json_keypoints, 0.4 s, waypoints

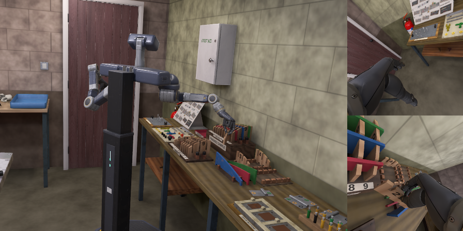R 390 -463 191, -23 -14 -96, 28 -96 7, 0, tips 14 39 124, 25 53 126, 6 55 125, -10 43 56, -22 42 51. L 221 611 288, -1 0 -100, -97 -26 1, 96, tips 15 12 123, 21 -106 124, 4 -106 125, -13 -107 122, -28 -104 102. Base. Camera -1326 -1453 710, 74 63 -22, 66 -75 7
{"right": {"points": [417.8, -446.8, 307.1, 387.4, -453.5, 190.8, 393.1, -472.7, 192.1], "thumb": [14.2, 39.0, 123.9], "index": [24.9, 53.0, 125.9], "middle": [6.3, 55.0, 125.0], "ring": [-10.4, 43.1, 55.6], "little": [-21.9, 41.6, 50.7]}, "left": {"points": [222.1, 611.5, 407.9, 165.1, 596.4, 288.4, 277.2, 626.4, 287.4], "thumb": [15.1, 12.1, 123.1], "index": [21.1, -105.7, 124.2], "middle": [4.0, -106.2, 125.3], "ring": [-12.5, -106.9, 121.6], "little": [-28.1, -104.4, 102.2]}, "base": [0.0, 0.0, 0.000]}

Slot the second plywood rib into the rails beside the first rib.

{"right": {"points": [423.9, -310.0, 319.3, 393.0, -306.3, 203.0, 392.0, -326.2, 204.4], "thumb": [16.5, 54.3, 118.2], "index": [22.1, 43.8, 122.2], "middle": [6.2, 49.0, 122.0], "ring": [-10.6, 43.4, 55.4], "little": [-21.4, 41.6, 50.7]}, "left": {"points": [222.3, 611.0, 408.3, 165.2, 596.0, 288.8, 277.3, 625.9, 287.8]}}
